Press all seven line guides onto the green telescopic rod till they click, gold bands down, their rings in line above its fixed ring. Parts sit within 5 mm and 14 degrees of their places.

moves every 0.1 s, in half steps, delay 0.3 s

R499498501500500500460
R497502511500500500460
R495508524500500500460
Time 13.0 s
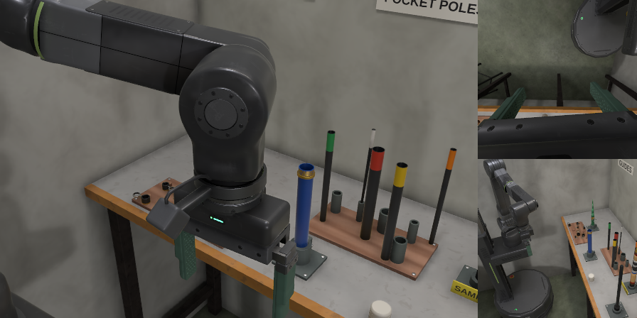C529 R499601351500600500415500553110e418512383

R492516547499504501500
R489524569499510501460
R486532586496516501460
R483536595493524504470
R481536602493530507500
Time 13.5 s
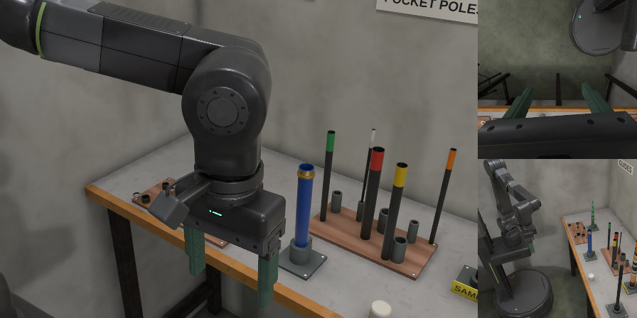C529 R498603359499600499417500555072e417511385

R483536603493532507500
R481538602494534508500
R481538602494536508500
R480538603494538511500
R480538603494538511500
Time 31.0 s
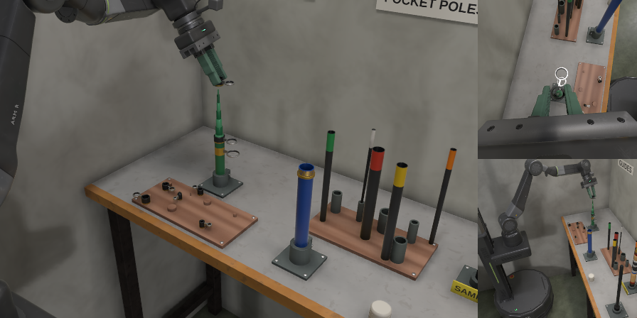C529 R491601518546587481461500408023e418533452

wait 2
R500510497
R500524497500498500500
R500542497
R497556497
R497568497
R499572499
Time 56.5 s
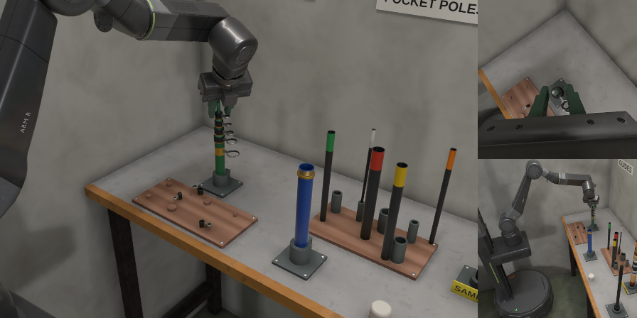C529 R490622520483586547594500533029e435530438

R534530431496500499500
R528548414
R504498493500502500500 B500500500
hold
R490492513499500499500
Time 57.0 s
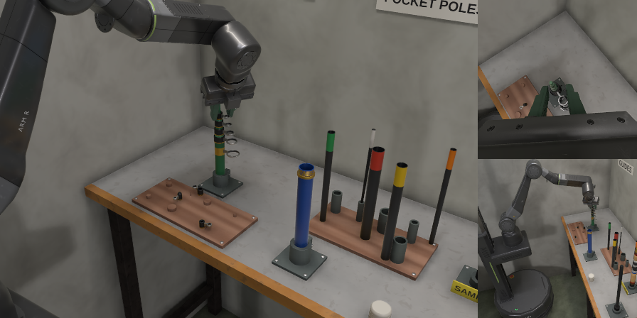C529 R491623518483585550594498535029e436530436

hold
hold
R497488500500502503500
R499478493
R499474482500502503500
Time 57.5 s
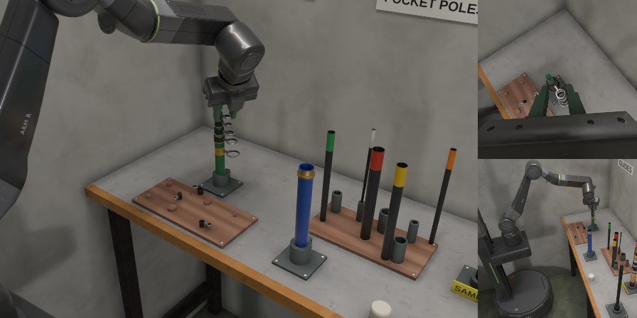C529 R493622516483585550594498535029e436530436

R496486470
R488512464501500501500
R477538461503498500500
R465562470506494500500
R455584477506490503500
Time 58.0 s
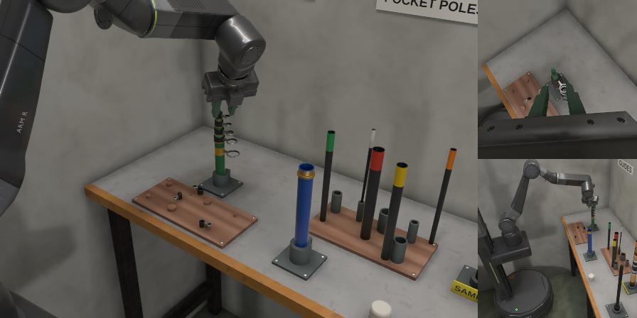C529 R492619512482585549594500534029e435528433

R455594494507488504500
R458590499508486506500
R462586504507484504500
R469580505506484503500
R476568507504488501500
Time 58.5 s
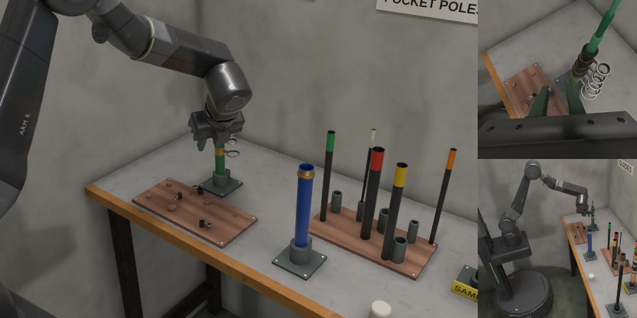C529 R482639507476581553591500542029e437529434

R484552504503492500500
R493536501
R497522500500498500500
R499510499
hold
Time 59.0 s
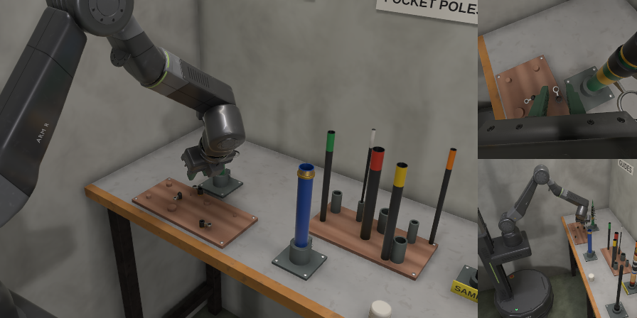C529 R475659508468579553586500551029e445539442

hold
hold
R501508496
R503518492
R503524494
R500524497
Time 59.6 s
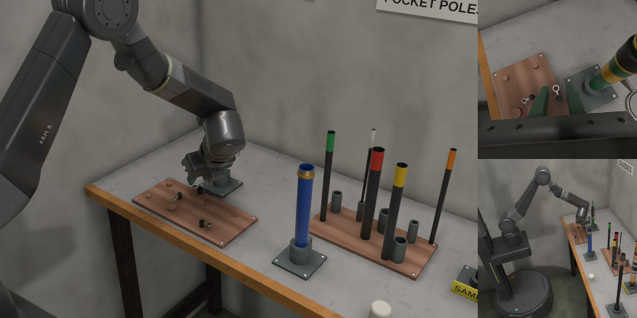C529 R476661508468579553585500552029e446541444

R499520499
R497512500
hold
R499500499
R499498499500500500471
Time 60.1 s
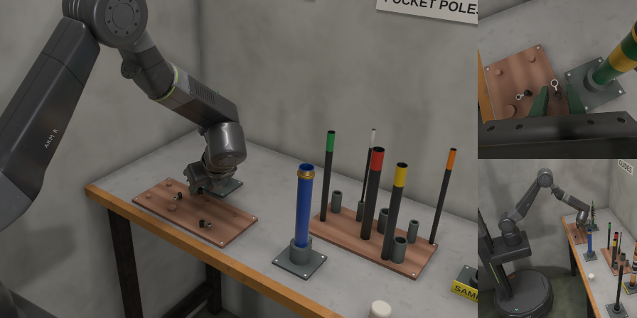C529 R476667507468579553585500552029e449544445

hold
hold
hold
hold
hold
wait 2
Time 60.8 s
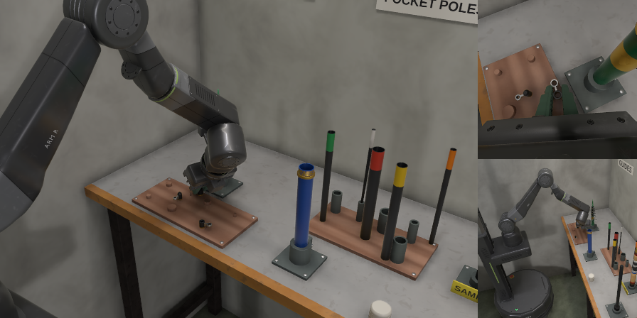C529 R476667507468579553585500552014e450545446

R499484499
R499466499500498500500
R496444493497486497500
R493426487494470494500
R490418476492446491500
R489418466487426487500
R491424462488418484500
R492428463490414484500
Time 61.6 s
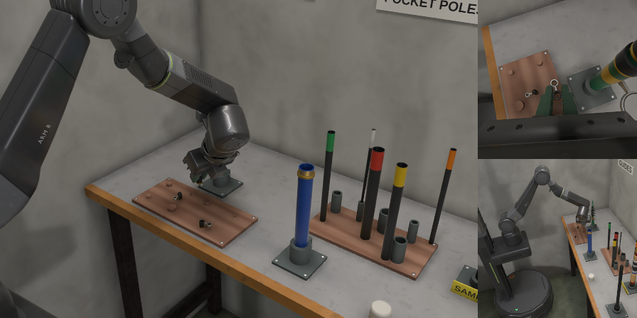C529 R475654505462581545576499566014e444537441

R495432469495412483500
R498436475497410486500
R502440482499410490500
R504446490502410493500
R506450497500410497500
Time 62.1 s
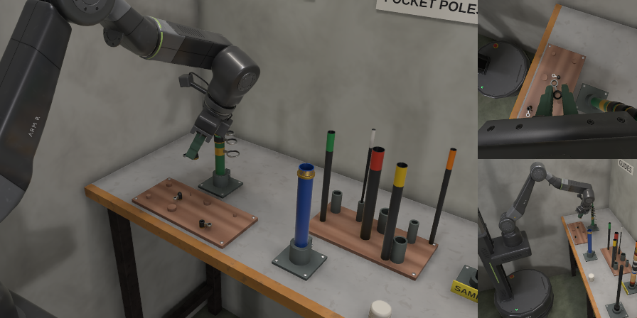C529 R474636497456589507515499599014e438534442

R508452503500412500500
R513456510497412503500
R515456516494410503500
R518458521491412503500
R519458526490412504500
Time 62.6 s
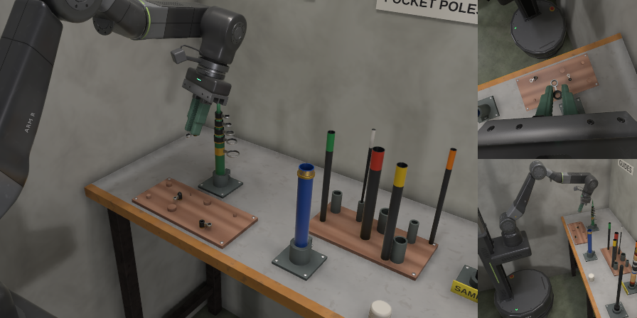C529 R476621495470592474435500576014e432535448

R524460533486412503500
R528462537483412500500
R528464543483416497500
R528466546483422494500
R525474548487438493500
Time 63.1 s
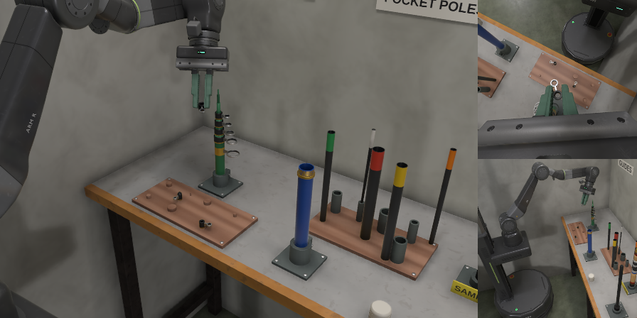C529 R481609502499588452400500501014e427541457

R523482547490454493500
R518490536494474497500
R508496523499490499500
R503498509
hold
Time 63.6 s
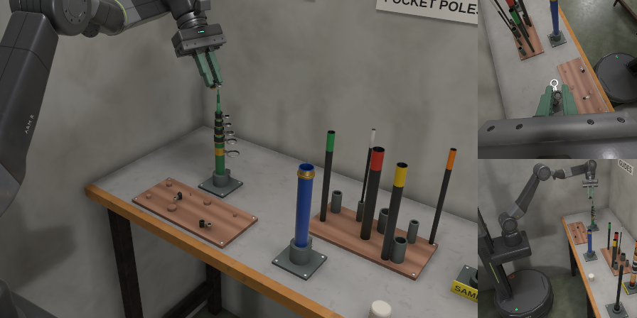C529 R489601515536580451420500440014e422546465

R500498497
hold
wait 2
R500498497
R501498496
hold
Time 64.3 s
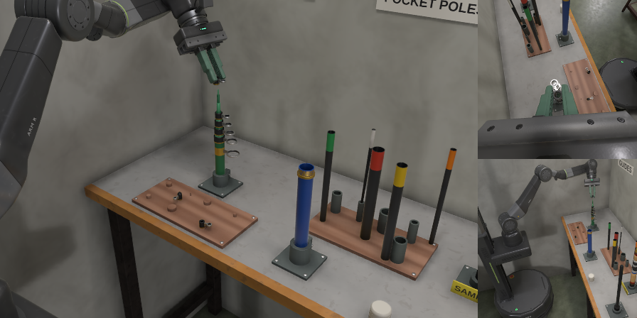C529 R490601519538579452422500437014e423548467

hold
hold
R502510493500498500500
R504524490
R503534492500498500500
R501542496
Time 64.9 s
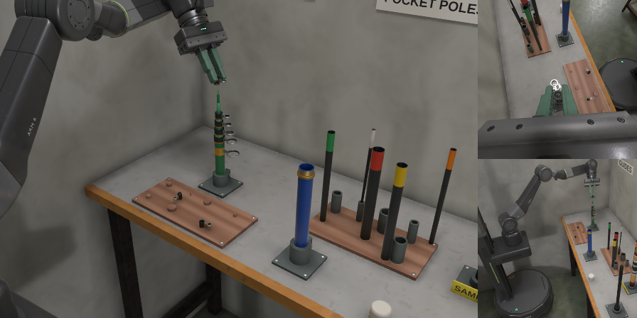C529 R490601518539579452422500437014e423548467

R499536499
R499528499
R500524497
R500524497
R499526499
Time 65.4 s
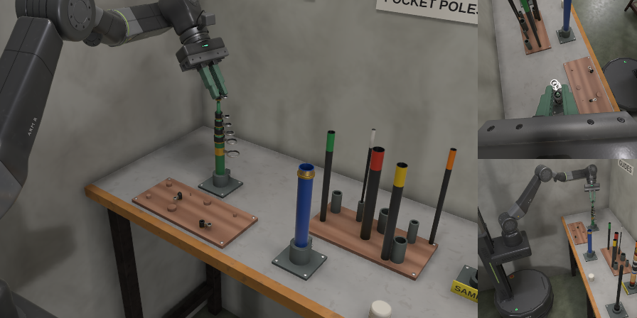C529 R491611517539579453423500436014e423549467

R499520499
R499520499
R499522499
R499530499
R500536500
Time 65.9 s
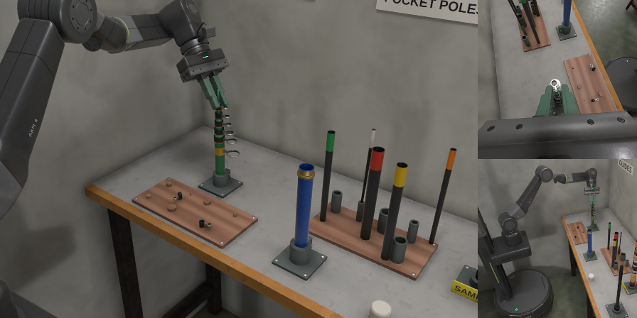C529 R491617517540579453423500436014e423550468

R500538500
hold
hold
R500522500
R500510500
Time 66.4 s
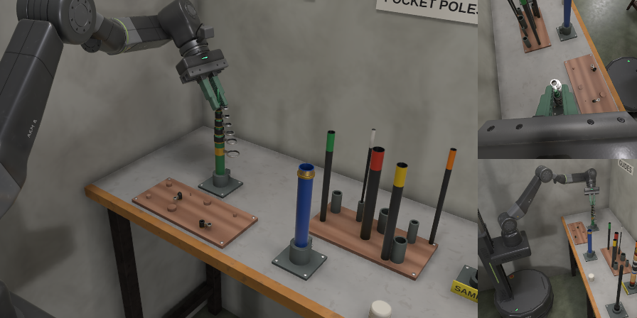C529 R491617517541578452423501436014e423550468

R500502500
R500496500
hold
R499494499
hold
hold
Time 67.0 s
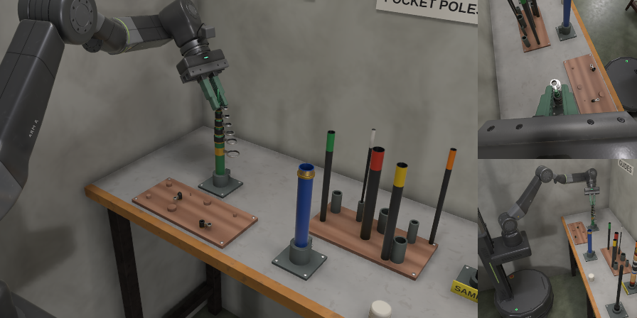C529 R491617517540578452423500436014e423550468

R500494500501500501513
hold
hold
hold
hold
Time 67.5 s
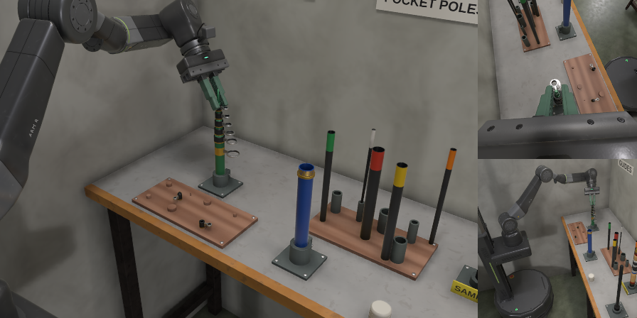C529 R491617517539579452423500436015e423550468

R497500497
R494502503500498500500
R487506510501494501500
R481510515504488504500
R477512514507480504500
R473516507507474507500
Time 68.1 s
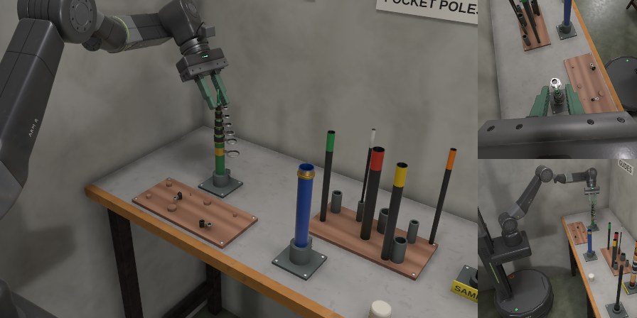C529 R490617519540579454424499434027e423550468

R470518498510468510500
R468526481510470510500
R468536456507474510500
R473548435504478507500
R483552419503484503500
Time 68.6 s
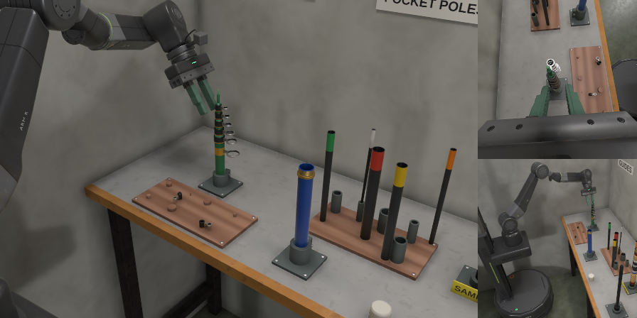C529 R483622520543584468441500419027e418543463

R496554412501490501500
R504556410501494501500
R506558411500494500500
R506558411
R507556415500498500500
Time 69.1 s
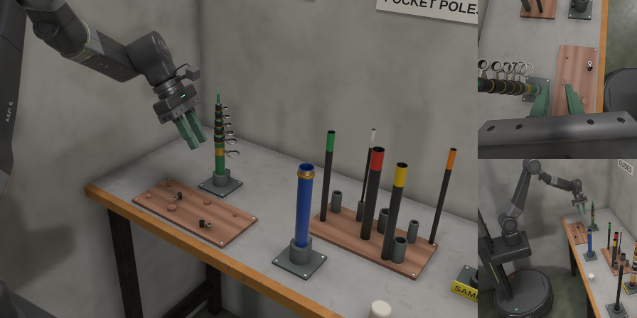C529 R479636500544587478454500411027e415531451

R508556420500498500500
R507554432499498499500
R504550452499498499500
R502542470
R500530486
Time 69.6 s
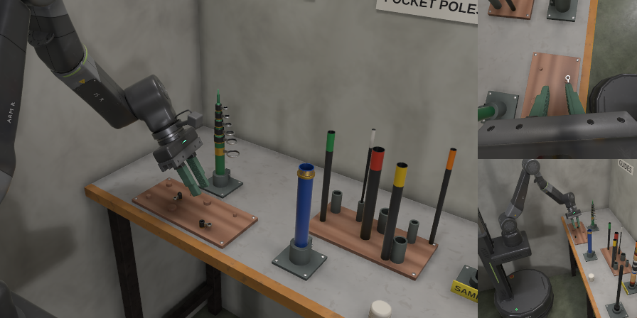C529 R481652478545587479457500410027e419529446

R499516493
R500504497
hold
hold
hold
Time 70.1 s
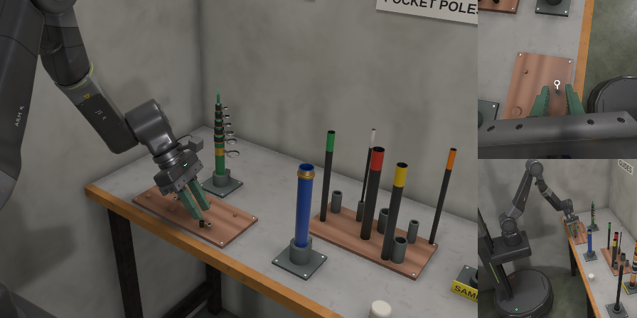C529 R481661472545587479458500409027e424532448

R501510499
R501520499
R500526500
R499524499
R500518497
R500512497
R499506499
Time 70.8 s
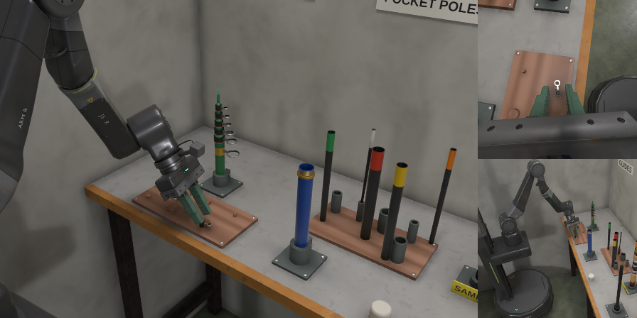C529 R482665472545587479458500409027e426535451

hold
hold
R499498499500498500473
hold
hold
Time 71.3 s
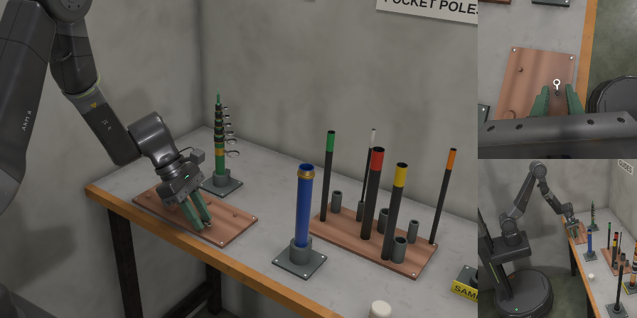C529 R482668472545587479458500409027e427537452

hold
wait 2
R500486500
R500468500
R500448503500502500500
R501430510500504500500
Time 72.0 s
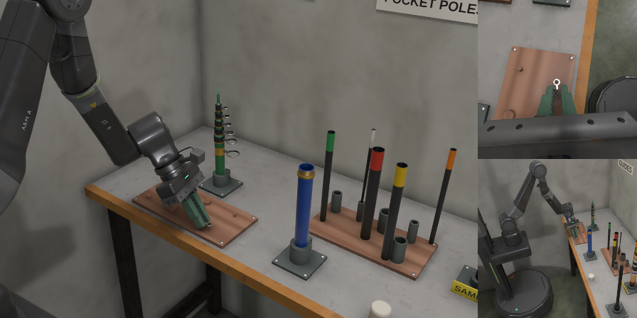C529 R482668472546587479459500409011e427537452

R507416524500506500500
R509410536500508500500
R512412544500508500500
R512412547499510499500
R512414550499512499500
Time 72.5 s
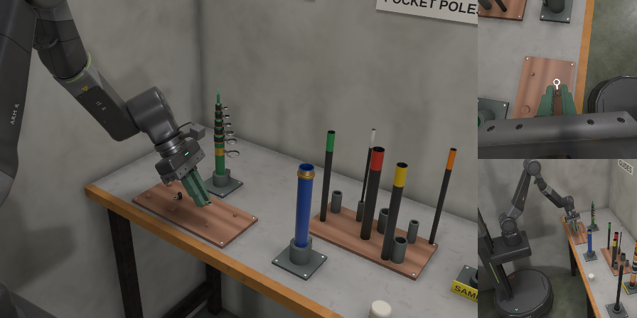C529 R483650476545587478456500410011e420528443

R512414553500510500500
R513416554500510500500
R515418555499512499500
R515420558499512499500
R513422560501510499500
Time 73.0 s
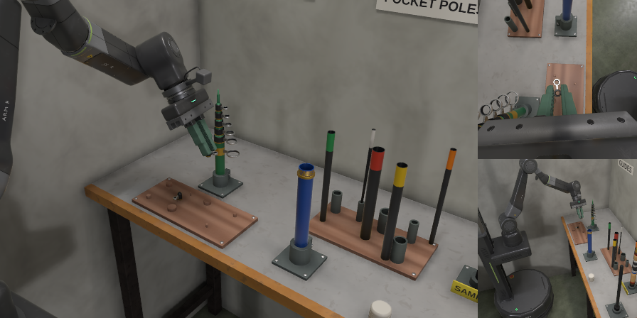C529 R486628489543587474448500414011e417526442

R512430561501508499500
R509442561500508500500
R506462558
R503478550500502500500
R499488534
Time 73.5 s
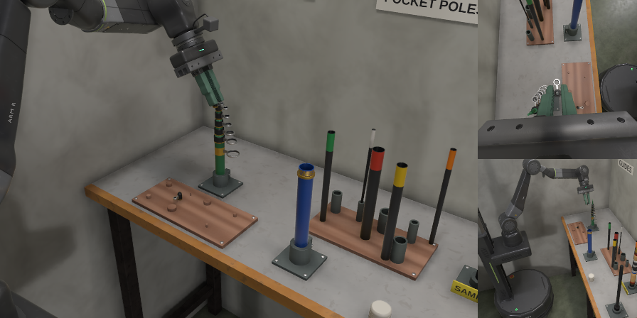C529 R490607505540586470440500420011e419531449

R500494520
R500498508
hold
hold
hold
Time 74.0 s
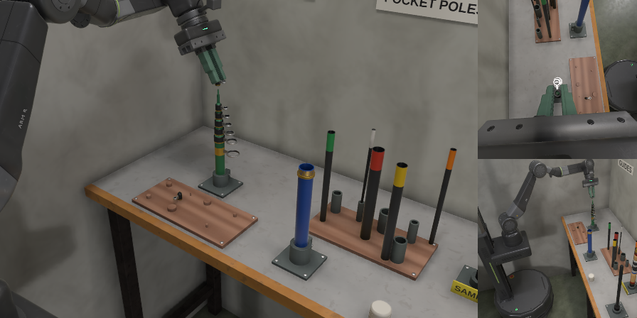C529 R491601518539586468438499422011e421539458

R500506497
R500514497
R500520497
R500524497
R499522499
R499520499
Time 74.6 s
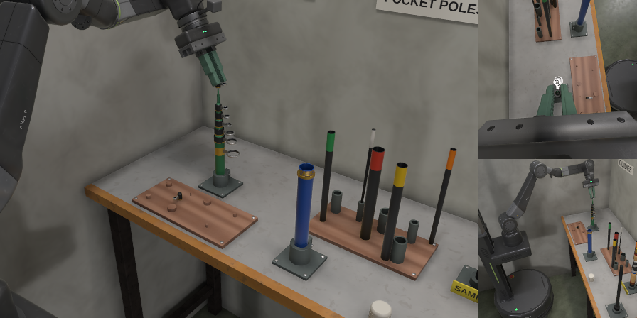C529 R491603518539586468438499422011e421539458

R499522499
R500522497
R500520497
R500516497
R499516499
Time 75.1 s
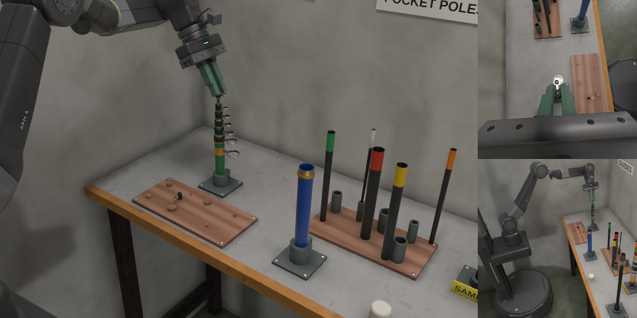C529 R491609518539586468438499422011e421540459

R499524499
R499532499
R500538497500502503500
R501538499
hold
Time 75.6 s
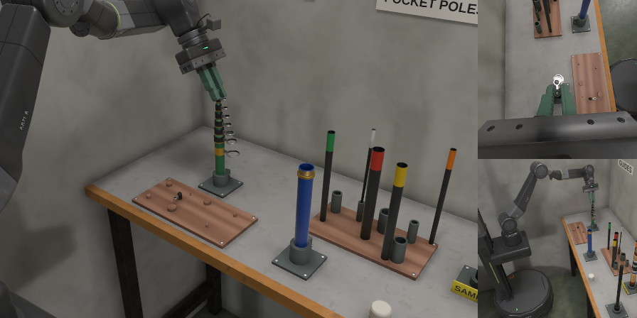C529 R491612518540586469438501422011e421541460

hold
R501522499
R501510499
R501502499
R501496499
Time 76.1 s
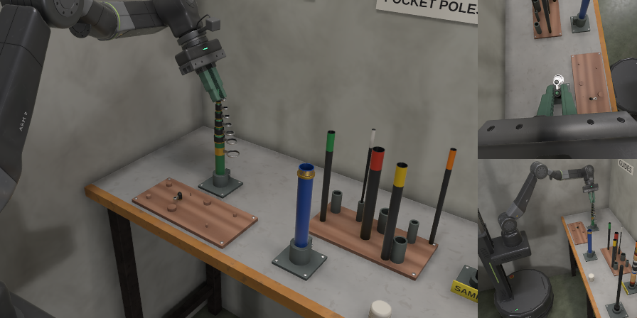C529 R491612518540586468437501422012e422541460

R500494497
hold
hold
R499494499501500501514
hold
